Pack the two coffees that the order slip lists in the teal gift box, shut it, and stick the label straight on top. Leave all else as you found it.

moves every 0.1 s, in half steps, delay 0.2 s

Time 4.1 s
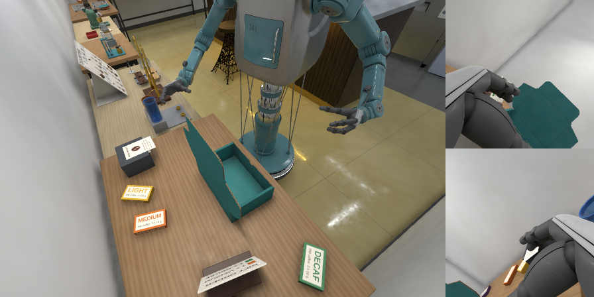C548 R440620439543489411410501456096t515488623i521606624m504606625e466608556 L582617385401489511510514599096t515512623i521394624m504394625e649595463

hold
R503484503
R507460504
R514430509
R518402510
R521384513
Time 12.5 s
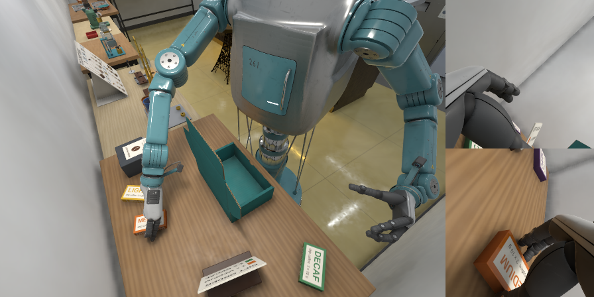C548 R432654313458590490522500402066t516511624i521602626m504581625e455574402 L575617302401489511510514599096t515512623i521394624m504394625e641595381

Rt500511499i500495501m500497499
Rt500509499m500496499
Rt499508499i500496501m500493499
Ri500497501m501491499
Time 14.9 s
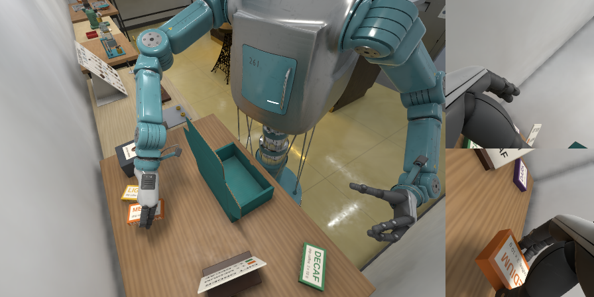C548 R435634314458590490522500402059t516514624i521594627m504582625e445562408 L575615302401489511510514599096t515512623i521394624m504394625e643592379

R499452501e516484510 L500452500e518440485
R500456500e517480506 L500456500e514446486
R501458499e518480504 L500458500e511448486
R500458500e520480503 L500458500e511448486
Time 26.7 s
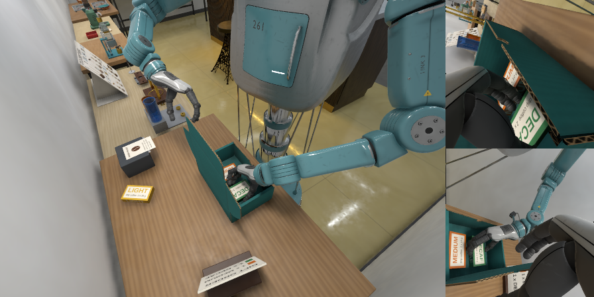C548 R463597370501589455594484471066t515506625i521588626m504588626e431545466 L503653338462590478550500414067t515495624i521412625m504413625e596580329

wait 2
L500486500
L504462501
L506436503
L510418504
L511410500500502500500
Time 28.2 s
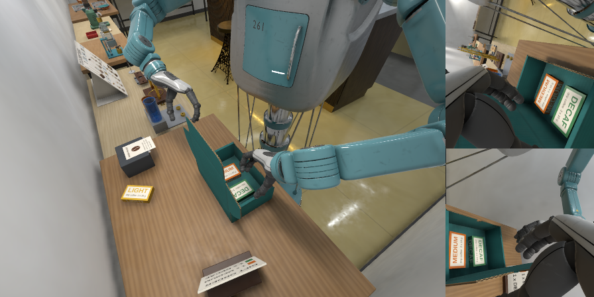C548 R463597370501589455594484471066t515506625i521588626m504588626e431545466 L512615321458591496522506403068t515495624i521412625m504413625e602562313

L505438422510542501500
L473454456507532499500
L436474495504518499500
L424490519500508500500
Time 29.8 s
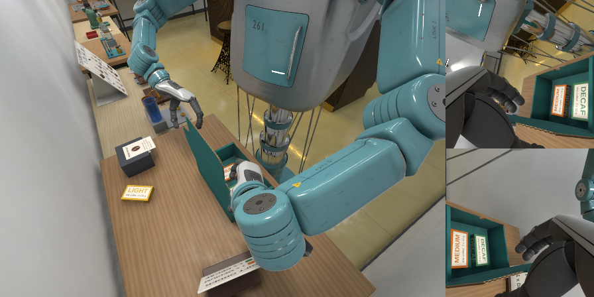C548 R465604367501589455594484470061t515509625i521585626m504584626e432549461 L499604309461589523480516403060t515491624i521416625m504417625e568555310

R507502496500534500500t500503500i500498500m500498500 L500500508500464500500t500498500i500502500m500501500
R507498496500536500500t500501500m500499500 L501498510500464500500t500494500i500504500m500503500
R513498499500538500500t500503500i500498500m500498500 L504498510500462503500t500499500i501500500m500501500
R516500501500538500500t499500500i500499500m500500499 L507500510500462503500i500499500
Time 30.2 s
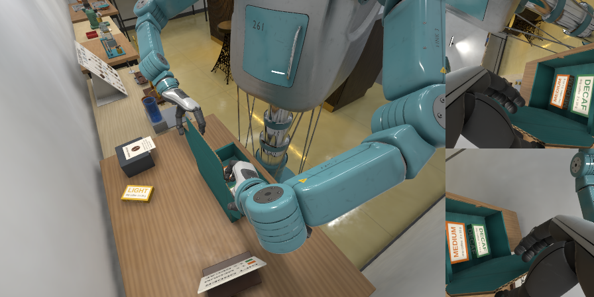C548 R467608364493590456587484453055t516512625i521582626m504582626e432549461 L498608312458590515498516401055t516488624i521418625m504418625e576560311

R517500503500540500500 L508500511501460501500t500502500i500498500m500499500
R517500500500544500500m500501500 L508500514500458500500t500502500
R523500494500554500500t502500500 L507502521500446500500t501501500
R528500486499566501500 L507502530500434500500t502501500
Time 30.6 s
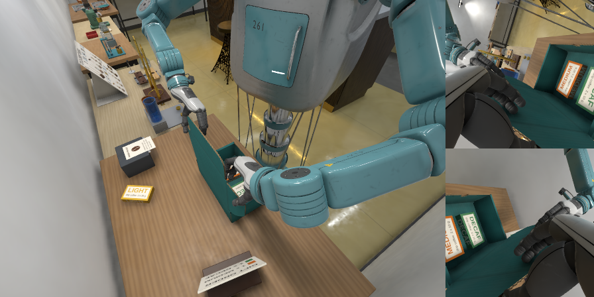C548 R469608364481590460571485432054t514512624i521581626m504581625e434553464 L499608313455589502526515405053t514487624i521419625m505419625e589562312

R531498480499562501500 L504500538501440501500t503500500m499498501
R533496476499548501500t504502500m499502501 L496498544501456501500t504499500m499497501
R531498469499528501500t504503500 L487498547501474501500t504498500
R530496468500512500500m499503501 L484496544t504496500
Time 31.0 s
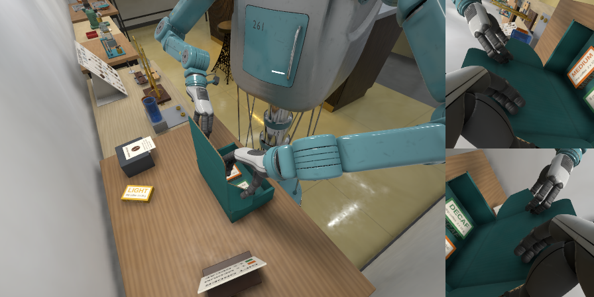C548 R474608363467590471538485409055t513510624i521581626m505580625e445570462 L501608318458589483562514423056t513490624i521419625m504420625e603561313

R518484485501504499500t503505500 L494484525504496501500t504495500
R503470509499502496500t502506500m499502500 L510470499507498499500t502496500i500501500m500501500
R487458535497504491500t502506500 L526458472509498497500t501493500i500503500m500502500
R476454555497506486500t501506500m499501499 L536454454516496496500t499497500i501500500m500501500
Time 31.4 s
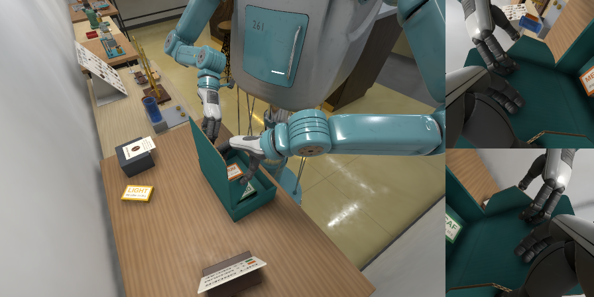C548 R480606358464590475526484405057t516509624i521581626m504582626e452577454 L499607326460589480570516431058t515491624i521419625m504418626e604563314

R460468568493510467500m500500499 L540468432534490492500i500499500
R449488570488516448500t499500500m501499500 L537486418551484486500
R440504562483520435500t498498500 L523500418565480483500
R440512545481522429500t498497500m501499500 L506510429572478482500
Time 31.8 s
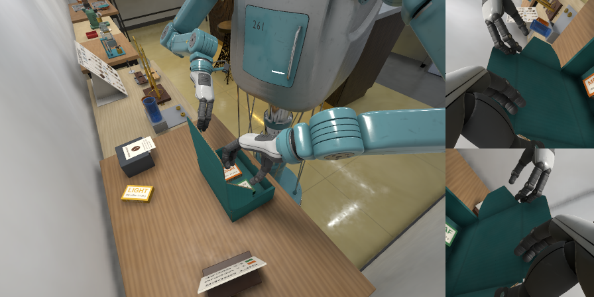C548 R475598368474593473520478405052t517515624i521581626m503583625e447572466 L506599317464593491574523436053t516487624i521420625m504419626e610556312

R446518508479524428500m500499500 L480518449575478482500
R455522477481524429500 L458524471572478482500
R465526462481520435500 L451528490565480483500
R479526459482518445500 L455528503555482485500
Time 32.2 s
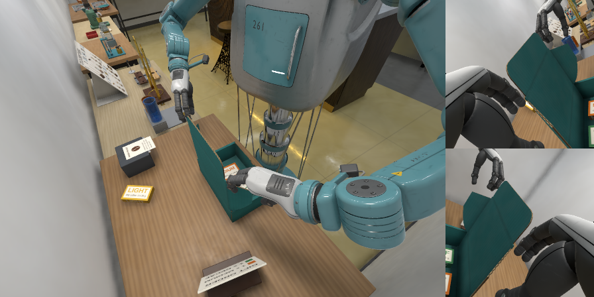C548 R465600377516591461489463408053t515513624i521581626m504582625e445562488 L508600304473590533585538464053t515487624i521419625m504419626e601559311

R504526459489514463500 L467528524537486489500
R529526458494506480500 L477528542520492494500
R543518463497502491500 L491520551507496499500
R548510472497502500500 L500512554500498503500
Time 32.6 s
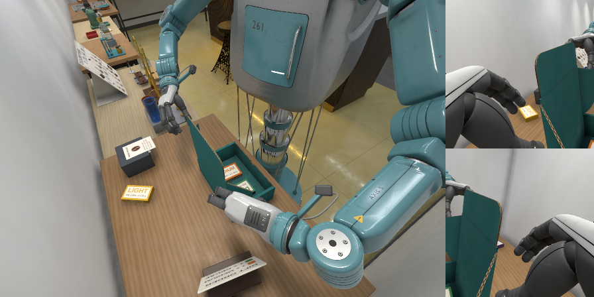C548 R462605368544573448462462415053t515513624i521581626m504582625e446565484 L498605306476573564592538491053t515487624i521419625m504419626e585564313

R552506488491502511500 L514508551493500513500
R554508500486500525500 L525508548486500525500e559528529
R558514516477500539500t502501500 L542514543479500538500e573536543
R561522527470500549500t503502500 L554524540473500549500
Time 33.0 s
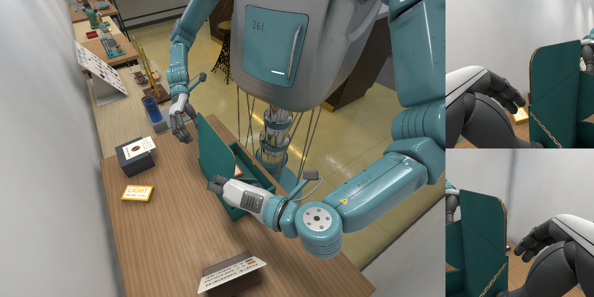C548 R472607362544571445461460417055t514511624i521581626m504582625e455576480 L498608317473571564591541493055t514488624i521419625m504419626e592568316

R563532533467500555500 L559534540470500555500t502499501
R561538533467500555500 L558540536469500556500t503499501
R555546530467500555500 L552548533469500554500t503498501
R549552527473498555500t503502501 L545552529467504549500
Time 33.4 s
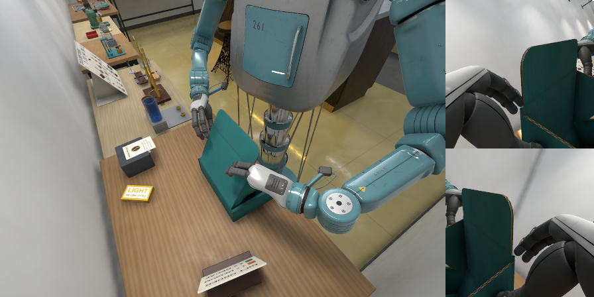C548 R483611366521570432479435427055t514511624i521581626m504581625e474586488 L507612324450570551573566483055t513489624i521419625m504419626e607576327

R541548524495486555500 L541548521455514531500t503498500
R531540523518476552500 L534542514445522510500
R517530520525476545500t502501500 L527534507448524498500t503498500
R511526517524482533500t499499500i501500500 L520526503459520496500t501500500
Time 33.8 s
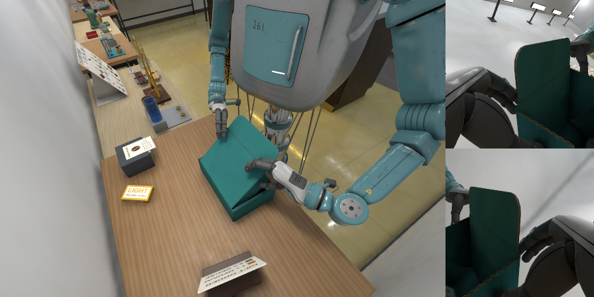C548 R492621372498562422510422438053t515513625i521581626m504581625e488588493 L517621330430562536548578460054t514488625i521419625m504419626e612582337

R507514510515490518500 L511516503477510497500t499501500
R503506503 Li501503500
R501502501500498500500
R500500500 Li501504500
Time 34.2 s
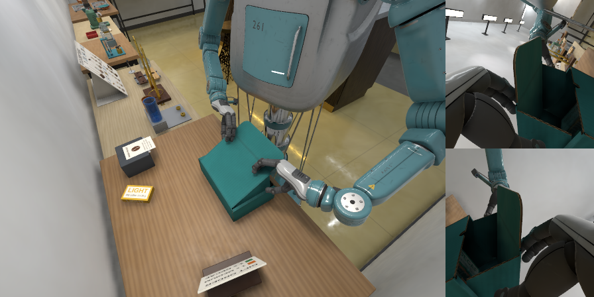C548 R494626376490572432536439430054t516513625i521582626m504581625e478585493 L521627330435572525542562434054t517487625i521417625m504419626e614579335

hold
R497496489500492503500t499494500i500505500m500506500 L506506500493504499500
R494492472500478511500t499488499i500513499m500511500 L514516503479512496500i500504500
R488490456500466517500t499488499m500512499 L516524504470516496500
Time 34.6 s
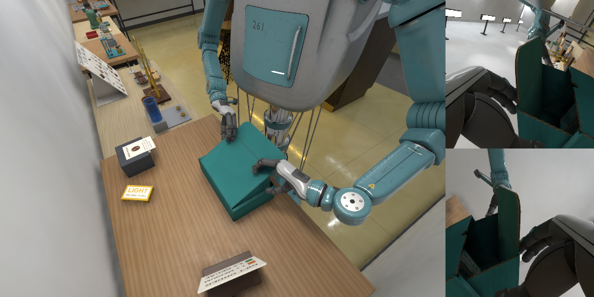C548 R495627376491572432537439430054t516513625i521582626m504581625e478585493 L521627330435572525542562434055t516488625i521417626m504419626e615579335

R483492449501460518500i500508500m500508500 L514526503470514496500
R482494448501458521500t500496500 L513524504473514496500
R478502443501454524500 L511526503475512494500i500504500
R473514436503448525500e420424360 L507526501475512497500
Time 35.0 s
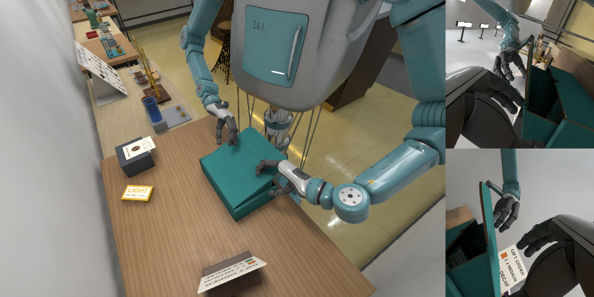C548 R493625368498571430557443441077t515501624i521594625m504593625e458580479 L524631331439577518537548420054t516488625i521418626m504419626e616577333

R468524431504446527500e450426353 L504524501480510497500
R468530431503444528500e480436351 L503512500489504497500i501503499
R473532439503450528500e506456370 L500504500
R489538460504468521500
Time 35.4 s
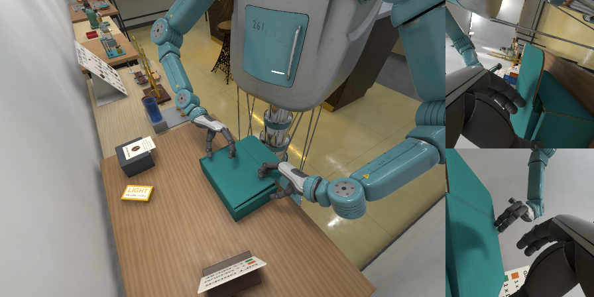C548 R488628355510573432583457466080t515499624i521595626m504594626e442565452 L526636331442581509531532411054t516488625i521419626m504419626e616576332

R503540483504486518500 L504494504496500496500i501501500
R507534496504494521500 L513474516487496484500i500501500e530476490
R507522499501498521500 L517462537482494476500i500499501
R504510499501500513500 L508472571483494474500
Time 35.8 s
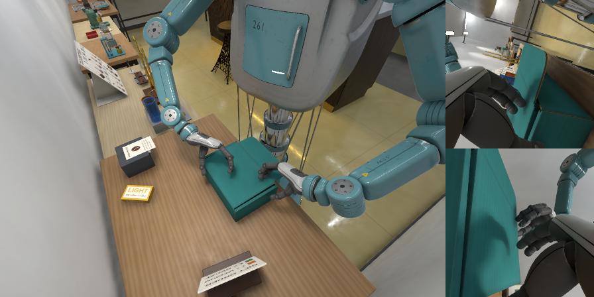C548 R486635346514576437595472488080t515500624i521595626m504594626e445561432 L526637331444582507532529410053t516488625i522421625m504419626e617575332

L497490599486494477500i500498501
Ri501499500 L490500612486494480500i500499500
L488504605487494484500
L491510582490494487500
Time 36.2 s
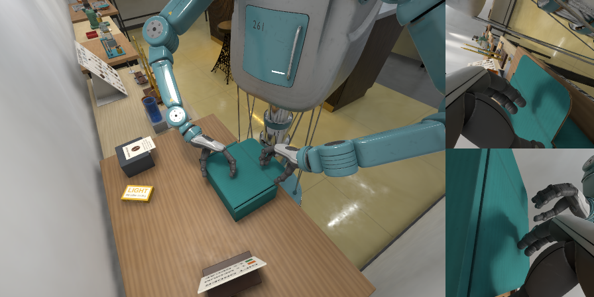C548 R486638346507578438598482489080t515500624i520595626m504594626e445559430 L529632344459591494539511409054t516488625i522420626m504419626e623570330

L495522555493496493500
L498536524494498500500
Ri502498500 L500546506496500507500
L496548496493500513500
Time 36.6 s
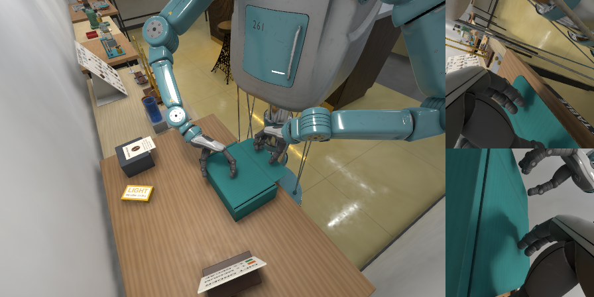C548 R486638346508578438598482489080t515499624i520595625m504594626e445559430 L527634362468593485543501410054t516488625i522419626m504419626e620578336

L493544493493500513500
L493528493t501499500
L503512497
L523500509504502496500t504498500
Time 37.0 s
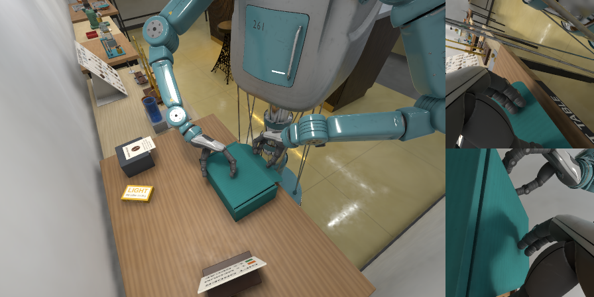C548 R486638346508578438598482489080t515499624i520595625m504594626e445559430 L526642363461590480544499410055t513489624i521419626m504419626e621579340

R497504500500500494500 L541488519509500492500
R496496501496504476500 L549476524517498489500t504499500
R492488500493512456500i502497501 L544472524531494486500t503499500
R484482499489522441500i499500500 L530474516551488480500t500501500
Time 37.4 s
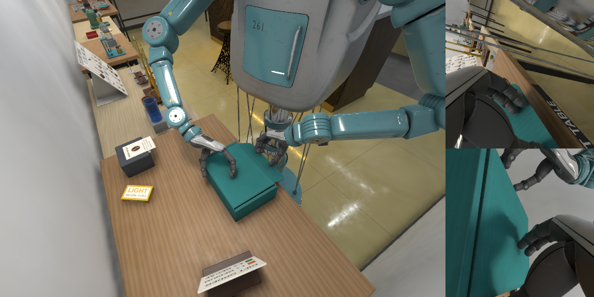C548 R486638346509578438597480489080t515499624i521595625m504594626e445560430 L530641365463591482544500410054t515488624i521419626m504419626e624578341

R479482496488528436500i499501500 L518478507564484476500t499500500
R480486494489530446500 L511478503569482476500
R487490496493524465500 L510480504564482479500t499500500
R493496499496512484500 L508484506551484483500
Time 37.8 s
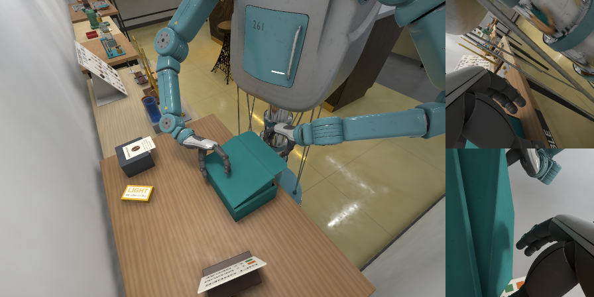C548 R484634345528566431580444479079t515499624i522593625m504594626e451571436 L538636370476597510552522417054t516487624i522419626m504419626e627573336

L506490506535490487500
L503496503517496494500
hold
hold
